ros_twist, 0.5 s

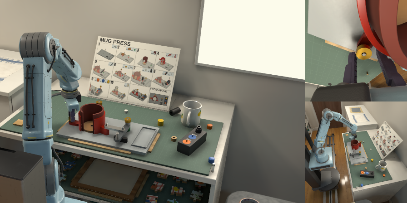R 508 113 922, 0 1 -100, -79 -61 -1, 35. Base. Camera -823 -572 1762, 86 22 -46, 27 -96 5

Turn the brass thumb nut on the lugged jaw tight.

twist: {linear: {x: 0.003, y: -0.016, z: 0.000}, angular: {x: 0.00, y: 0.00, z: -1.17}}
gripper: {position: 0.019}
cmd_vel: {linear: {x: 0.000, y: 0.000}, angular: {z: 0.000}}
